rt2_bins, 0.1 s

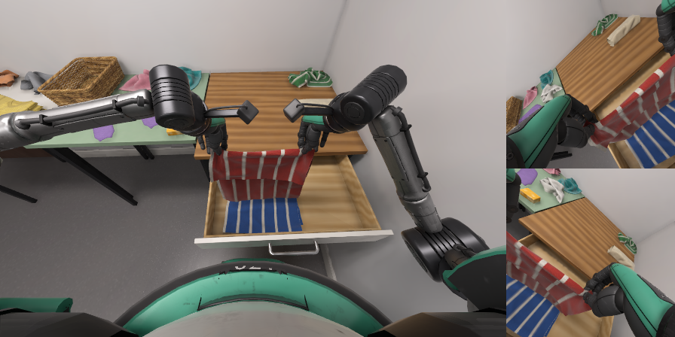R 399 -141 1009, -11 -1 -99, 99 10 -11, 0, tips 19 46 122, 23 58 126, 5 51 124, -12 48 122, -27 50 109. L 392 88 1009, -12 1 -99, -99 7 12, 0, tips 12 -49 121, 24 -54 125, 2 -56 127, -13 -48 122, -28 -50 109. Base. Head 0 52. Camera 103 0 1349, 57 0 -82, 0 -100 0

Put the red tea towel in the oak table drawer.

0 123 128 126 128 131 128 255 128 128 128 128 128 128 128 128 128 128 128 128 128 128 128 124 127 127 128 129 128 255 128 128 128 128 128 128 128 128 128 128 128 128 128 128 128 128 128 128 128 128
